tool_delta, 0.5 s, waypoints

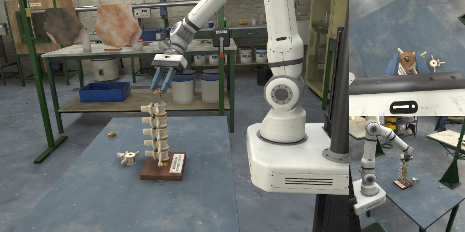R -65 257 1021, -39 71 -59, -83 1 56, 34. Base. Camera 557, -2 33 94, 100 6 0

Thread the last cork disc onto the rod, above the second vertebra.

R473501527500500500466 B500500500
